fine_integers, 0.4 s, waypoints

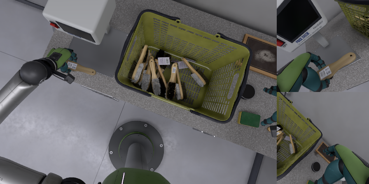R 440 -386 326, -1 0 -100, 100 -6 -1, 96, tips 15 -12 123, 21 106 124, 4 106 125, -13 107 122, -28 104 102. L 515 357 184, -9 2 -100, -99 14 9, 33, tips 15 -23 124, 23 -70 125, 6 -71 125, -10 -42 56, -22 -42 51. Camera 359 52 945, 11 0 -99, 14 -99 1
43979,-38635,32645,-22824,-21491,81,9600,1496,-1205,12306,2111,10567,12423,396,10634,12532,-1254,10670,12162,-2815,10437,10222,51511,35723,18402,20178,-23310,-1109,3284,1520,-2276,12415,2336,-6989,12545,602,-7130,12485,-991,-4224,5615,-2174,-4174,5051

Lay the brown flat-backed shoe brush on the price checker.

43991,-38652,32633,-22822,-21491,85,9600,1492,-1200,12307,2112,10562,12425,393,10631,12533,-1256,10666,12164,-2816,10434,10224,59010,35407,8959,19146,-24102,-1221,1836,1700,-4162,11987,2282,-5913,12329,638,-6283,12252,-1004,-4248,5611,-2103,-4089,5094
